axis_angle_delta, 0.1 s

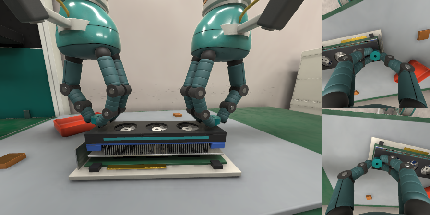R 375 -95 90, 1 0 -100, -26 96 0, 18, tips 0 -18 146, 12 16 147, -12 18 147. L 373 97 93, 0 0 -100, 23 97 0, 15, tips 0 16 145, 12 -16 147, -12 -16 146. Base. Camera 189 -2 142, 98 -2 -20, -2 -100 0

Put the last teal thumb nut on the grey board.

right position: 0.1 0.0 0.0; rotation: -0.02 0.00 1.00 14.6; gripper: 0.2; thumb: 0.0 0.4 -0.2; index: 0.0 -0.4 -0.2; middle: 0.0 -0.6 -0.2
left position: 0.0 0.0 0.0; gripper: 0.0; thumb: 0.0 -0.7 -0.3; index: 0.0 0.6 -0.2; middle: 0.0 0.5 -0.2
